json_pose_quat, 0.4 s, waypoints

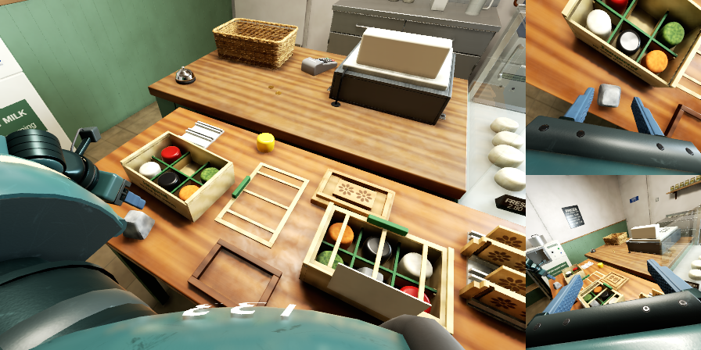R 379 -344 1208, 63 77 -7, 77 -63 -5, 110. L 246 470 968, 36 10 -93, 26 -96 0, 64. Base. Head 30 46. Camera 99 40 1399, 60 35 -72, 50 -87 0
{"right": {"position": [0.379, -0.344, 1.208], "rotation": [0.308, -0.668, -0.299, -0.608], "gripper": 0.110}, "left": {"position": [0.246, 0.470, 0.968], "rotation": [0.024, -0.973, -0.131, -0.191], "gripper": 0.064}, "base": [0.000, 0.000, 0.000], "head": [0.522, 0.801]}

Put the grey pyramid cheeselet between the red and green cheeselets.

{"left": {"position": [0.246, 0.472, 0.932], "rotation": [0.031, -0.969, -0.158, -0.187], "gripper": 0.057}}
